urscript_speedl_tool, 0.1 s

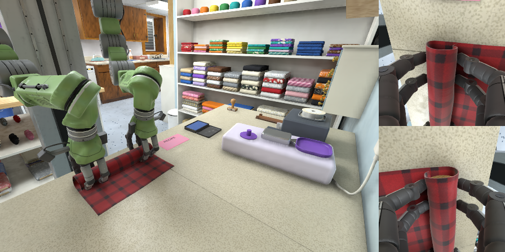R -276 335 394, -18 97 15, -74 -24 63, 39, tips 18 -27 146, 18 28 146, -18 28 146, -18 -27 146. L -164 335 525, -18 97 16, 74 24 -63, 39, tips 19 27 146, 18 -28 146, -18 -28 146, -18 27 146. Base. Camera 358, 1 41 91, 100 -1 0

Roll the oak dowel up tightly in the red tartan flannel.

speedl(in_tool([0.001, 0.015, -0.015, 0.65, -0.02, 0.00]), a=5) # right
rq_move(206) # right
set_thumb([0.000, 0.000, 0.000]) # right
set_index([0.000, 0.000, 0.000]) # right
set_middle([0.000, 0.000, 0.000]) # right
set_ring([0.000, 0.000, 0.000]) # right
speedl(in_tool([-0.001, -0.024, -0.016, -0.57, 0.02, 0.00]), a=5) # left
rq_move(206) # left
set_thumb([0.000, 0.000, 0.000]) # left
set_index([0.000, 0.000, 0.000]) # left
set_middle([0.000, 0.000, 0.000]) # left
set_ring([0.000, 0.000, 0.000]) # left
set_base([0.000, 0.000, 0.00])
